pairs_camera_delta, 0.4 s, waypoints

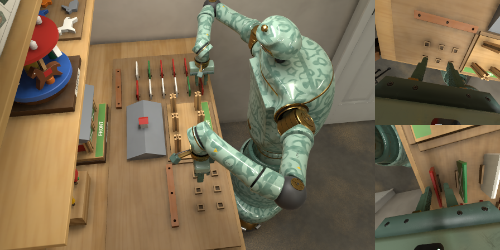R 66 -205 1578, 1 60 80, -99 9 -6, 30. L 40 161 1116, 0 61 80, -11 -79 60, 46. Base. Camera 1193, 0 -60 -80

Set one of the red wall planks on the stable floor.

R: position x=+0 y=+0 z=+1 rotation rx=-0.1 ry=-0.1 rz=+0.1 grip=-30 | L: position x=+0 y=+0 z=+0
